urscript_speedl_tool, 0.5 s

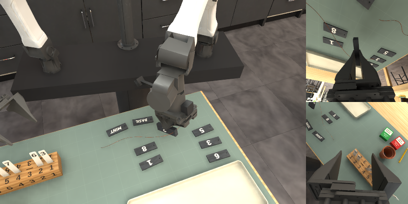R -324 487 331, 64 69 -35, -43 -6 -90, 75. L 36 589 416, 14 96 -23, 63 9 77, 11. Camera 666, 0 76 65, 100 0 0

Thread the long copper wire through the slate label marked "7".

speedl(in_tool([0.000, 0.000, 0.000, 0.00, 0.00, 0.00]), a=5) # right
rq_move(0) # right
speedl(in_tool([0.002, 0.032, 0.073, -0.25, 0.49, -0.24]), a=5) # left
rq_move(252) # left
